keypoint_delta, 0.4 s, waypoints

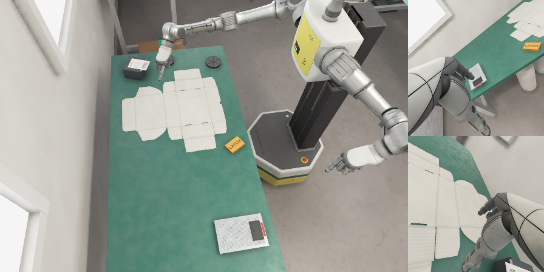R -210 1192 1192, -9 99 -11, -37 -14 -92, 74, tips 9 -10 133, 17 112 134, 6 47 81, -11 43 71. L 522 951 477, 0 100 0, 99 0 16, 73, tips 9 10 133, 17 -111 135, 6 -47 81, -11 -43 72. Base. Camera 1296, 1 84 54, 100 -1 0

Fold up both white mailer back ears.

R500503510509500498512500497t500500500m500500500r500500500 L500500500504500501495500499t500500500i500498500m500500500r500500500 B500500500
